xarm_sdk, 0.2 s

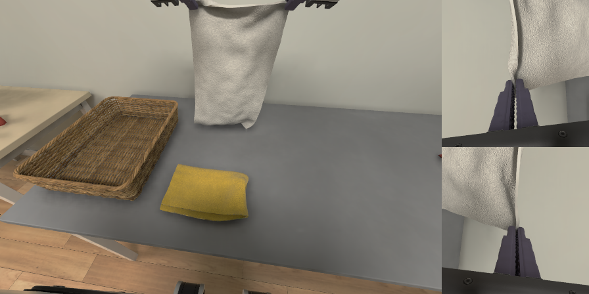R 677 -110 1202, 87 14 -47, 47 0 88, 2. L 677 132 1203, 87 -14 -47, -47 0 -88, 5. Base. Head 6 46. Camera 150 8 1231, 69 7 -72, 10 -100 0
right.set_servo_cartesian([676.6, -110.2, 1202.3, 118.1, -3.6, 97.1])
right.set_gripper_position(16)
left.set_servo_cartesian([677.3, 132.5, 1202.6, -118.0, -4.0, -97.0])
left.set_gripper_position(32)
base.move(0.0, 0.0, 0.0)
head.move(5.6, 45.8)

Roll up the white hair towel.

right.set_servo_cartesian([676.7, -110.3, 1222.3, 117.8, -3.6, 97.1])
right.set_gripper_position(0)
left.set_servo_cartesian([677.3, 132.5, 1222.0, -117.9, -4.0, -97.0])
left.set_gripper_position(41)
